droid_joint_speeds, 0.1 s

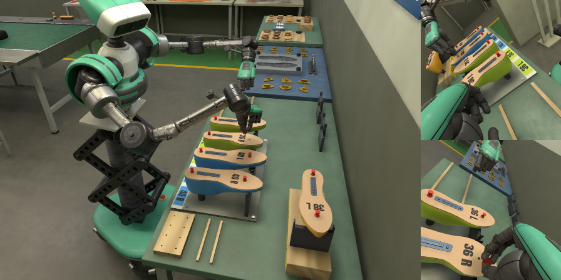R joints 69 35 -38 77 85 -85 -42, 592 -154 189, 2 7 -100, 32 94 8, 3, tips 15 38 124, 24 54 125, 7 57 125, -10 43 56, -22 41 51. L joints 80 50 -62 83 109 -84 -60, 530 196 168, -1 1 -100, 1 100 1, 13, tips 17 -27 107, 17 -66 108, 6 -43 74, -10 -40 66, -22 -39 59. Torso joints 235. Base. Camera 700 -1124 802, -20 80 -56, 97 22 -3

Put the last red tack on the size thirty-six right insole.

[-0.07, -0.13, -0.07, -0.09, -0.10, 0.14, -0.03, 1.00, 0.000, 0.000, 0.000, 0.000, 0.000, 0.000, 0.000, 0.000, 0.000, 0.000, 0.000, 0.000, 0.000, 0.000, 0.000, 0.00, 0.00, 0.00, 0.00, 0.00, 0.00, 0.00, 0.87, 0.000, 0.000, 0.000, 0.000, 0.000, 0.000, 0.000, 0.000, 0.000, 0.000, 0.000, 0.000, 0.000, 0.000, 0.000, 0.000, 0.000, 0.000, 0.00]
